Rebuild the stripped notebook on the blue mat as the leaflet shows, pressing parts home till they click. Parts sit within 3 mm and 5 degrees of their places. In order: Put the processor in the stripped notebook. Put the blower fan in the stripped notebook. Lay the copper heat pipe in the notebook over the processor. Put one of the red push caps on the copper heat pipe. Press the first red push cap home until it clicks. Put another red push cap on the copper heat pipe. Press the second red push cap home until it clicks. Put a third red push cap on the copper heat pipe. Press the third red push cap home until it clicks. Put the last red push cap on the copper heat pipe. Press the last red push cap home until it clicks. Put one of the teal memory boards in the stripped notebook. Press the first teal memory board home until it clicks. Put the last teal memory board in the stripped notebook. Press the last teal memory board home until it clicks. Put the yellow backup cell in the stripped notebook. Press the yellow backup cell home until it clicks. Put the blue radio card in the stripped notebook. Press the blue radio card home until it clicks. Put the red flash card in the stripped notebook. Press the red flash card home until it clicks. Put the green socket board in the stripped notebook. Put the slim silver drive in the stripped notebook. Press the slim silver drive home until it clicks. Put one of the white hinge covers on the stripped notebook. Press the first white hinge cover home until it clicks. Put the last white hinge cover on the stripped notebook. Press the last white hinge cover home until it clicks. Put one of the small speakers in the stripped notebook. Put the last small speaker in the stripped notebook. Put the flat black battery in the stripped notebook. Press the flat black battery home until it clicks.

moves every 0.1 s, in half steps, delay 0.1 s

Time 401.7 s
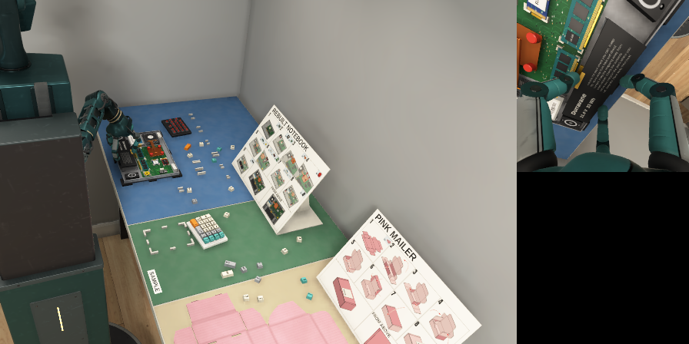C537 R406776615500600500409500459066t500452652i533519651m467519651e387724542

R500506500
R500506500
R500504500
R500504500
R500504500
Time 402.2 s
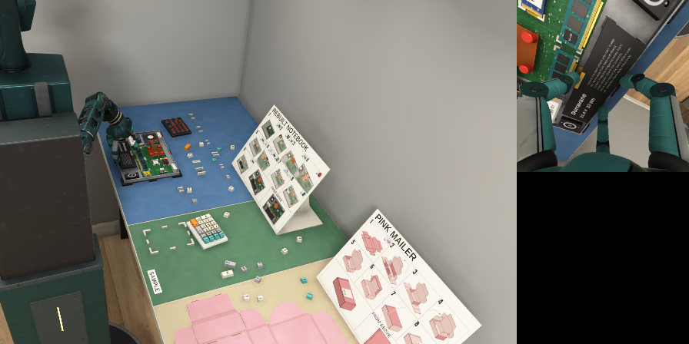C537 R406778616500600500409500459066t500452652i533519651m467519651e387724542

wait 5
Rt500518497i489493497m511493497
Rt500511498i497498499m503498499
Rt500503500i506503501m494503501
Rt500500501i509505501m491505501
Rt500501500i509505501m491505501
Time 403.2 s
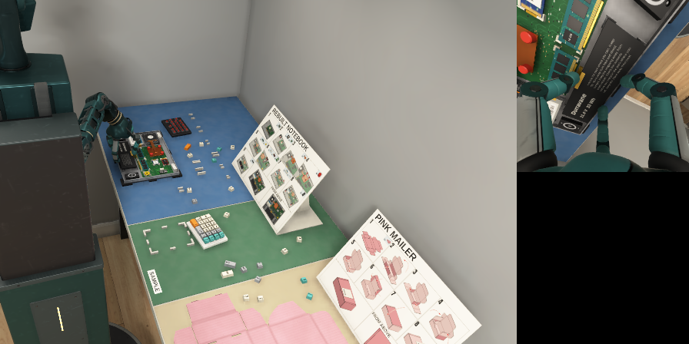C537 R406778616500600500409500459068t500451652i534520651m466520651e387724543

Rt500501500i508505501m492505501
Ri506504501m494503501
hold
Ri501500500m501500500
R500496500t500499500i498499500
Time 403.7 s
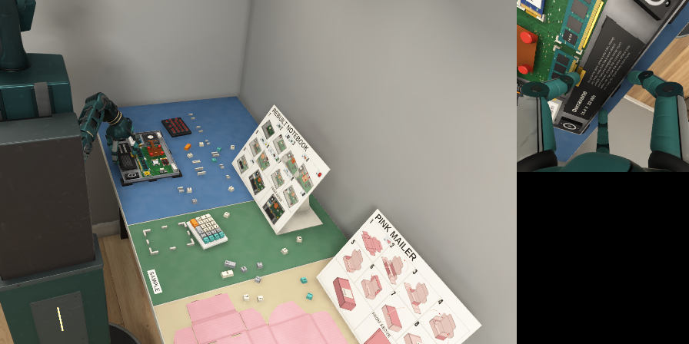C537 R406778616500600500409500459084t500452653i544526653m456526653e387724542

R500490500m503498500
R500484500i498499500m502499500
R500484500
hold
hold
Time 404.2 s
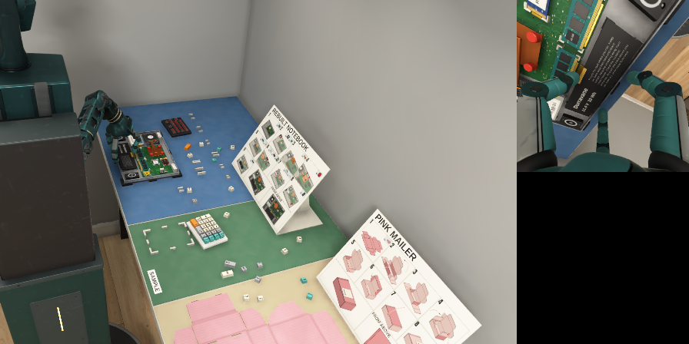C537 R406775616500600500409500459081t500452653i542525653m458524653e387724542

hold
R503500503t500506500i495497500m505497500
R506500503t500511500i490494500m510494500
R507498502t500512500i489494500m511494500
R507500502t500513500i489494500m511494500
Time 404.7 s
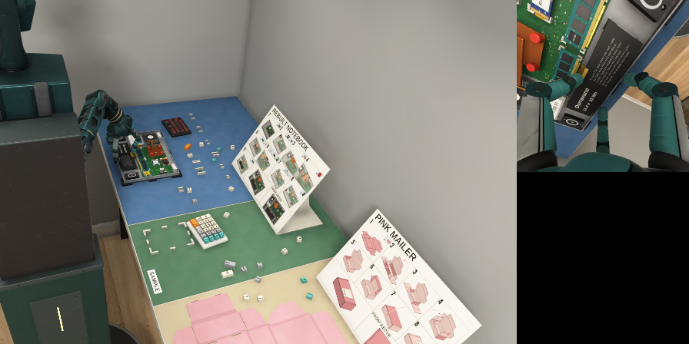C537 R406775616500600500409500459066t500459653i536521653m464521653e388724543

R507500502t500505499i494497498m506497498
R507500502t500517494i479488491m521488491
R507500502t500503500i496498500m503498500
R506500503t500509498i489494497m511494497
R506500503t500519492i478487488m522487488
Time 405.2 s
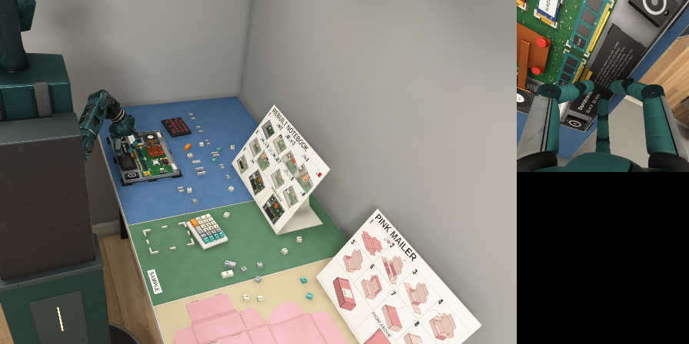C537 R408775616500600500409500460032t500474651i520512650m480512650e389723543

R506502503t500496501i505503502m495503502
R506504500
R503506500
R501508499t500495502
R500508500
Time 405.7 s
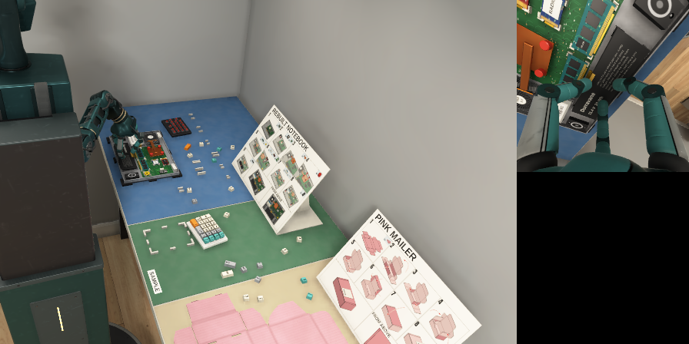C537 R409776617500600500409500459039t500471652i524514652m476514652e389723544

R500508500
R500506500
R499506501
hold
R497506503i500500501
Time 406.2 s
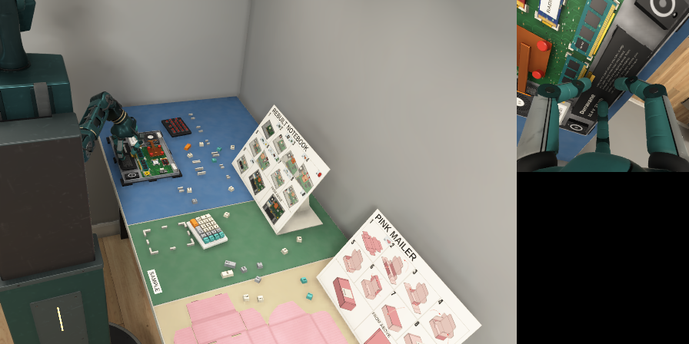C537 R409777617500600500409500459042t500471652i525515652m475514652e389723544

R496508504
Rm499501501
Ri500500501
R497502503
R497496503m498501501
R497488503
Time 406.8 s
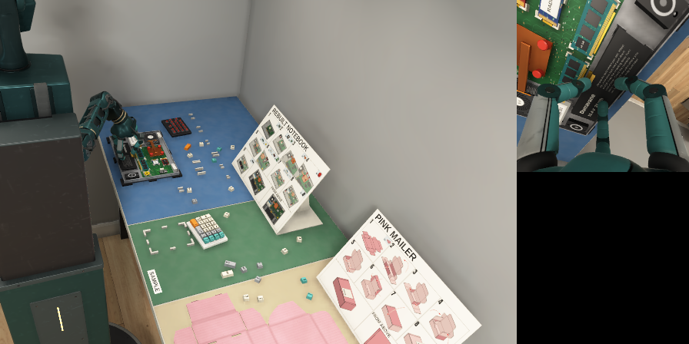C537 R409777617500600500409500459042t500471652i525515652m475514652e389722544

R497482500
R499478499m501500500
R500480497
R501486501
R501494501
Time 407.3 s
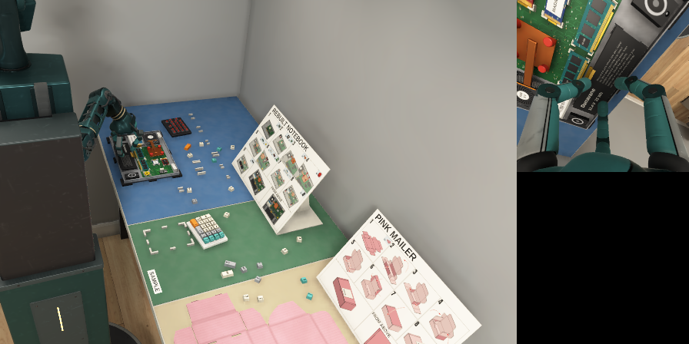C537 R409773617500600500409500459043t500471652i526515653m474515653e389722544

hold
hold
R497506497
R496514496
R494518497499500501500
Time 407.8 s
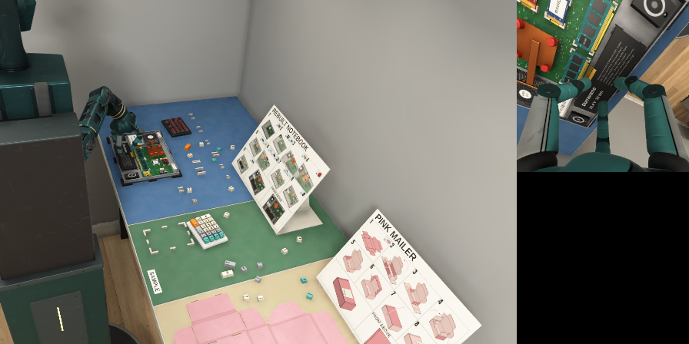C537 R409773617500600500409500459042t500471652i526515653m475515653e389722544

R496516498
R497516500
R499518499
R499518499
R500520500
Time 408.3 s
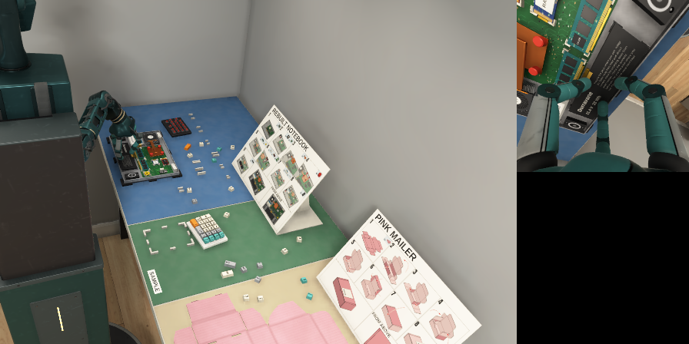C537 R408777617500600500409499459042t500471652i526515653m475515653e389723544

R500528500
R500532500
R500538500i499500500
R500542500
hold
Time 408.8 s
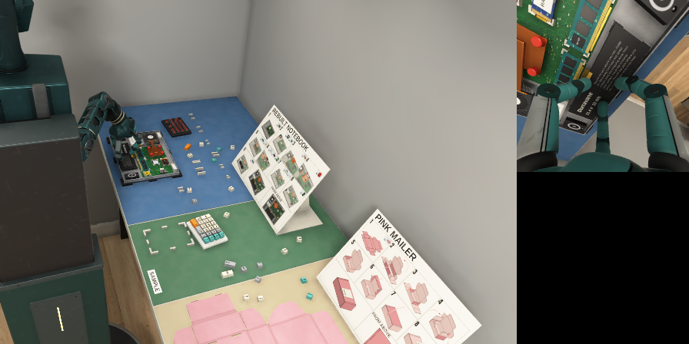C537 R408778617500600501409500459043t500471652i526515652m475515652e389722545

Rt500504499i495497499m506497498
Rt500512496i486492495m515491494
Rt500519492i476486489m524486488
Rt500522491i474485486m525486486
R488536492t500492505i511506506m487508506
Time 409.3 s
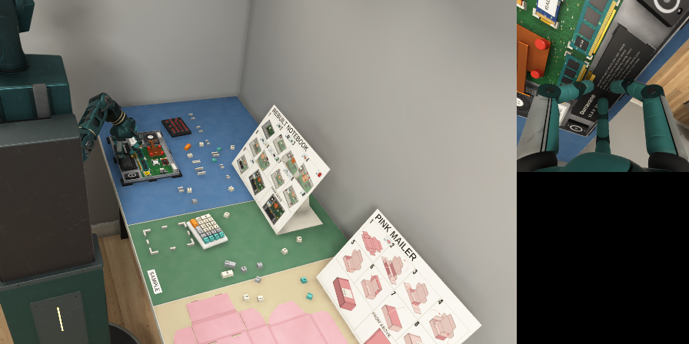C537 R410779618502600501408502460019t500478648i514508647m488507646e389722545

R485532490t500482509
Rt500475512i519511509
R500504506500500500500t500475510i519511508m482510508
Rt500477508i518511507m483510507
Rt500481505i516509505m486508505
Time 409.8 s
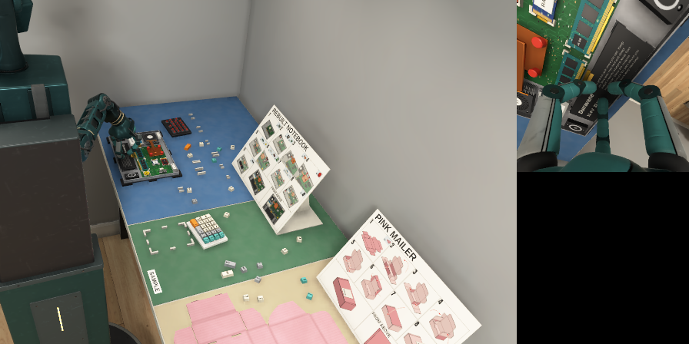C537 R408778617501600502409502460029t500476651i519511650m481511650e388722544

Rt500499500m489506503
R505518493t500509498i510506504
R503518494t500511497
R500522494497500500500
R499532493t500503499
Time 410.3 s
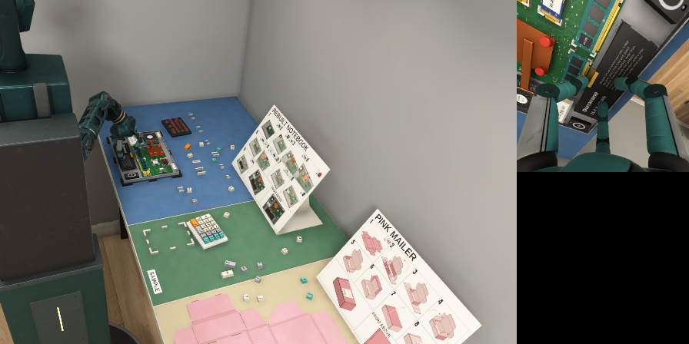C537 R409777619501600503409502460046t500467654i525515652m473515653e389722545

R499540490496500501500
R498548489
R496556484493500501500m493504502
R495564483m494504503
R494566481i510506505
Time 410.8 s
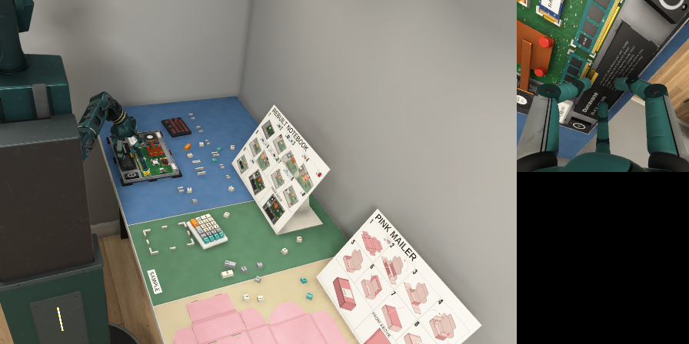C537 R409778619500600502408501460044t500470653i525515651m473516652e389721546

Ri510506506m495503504
R501508510497500500500
Rm496502504
Ri511506505
Ri504502503m504498499
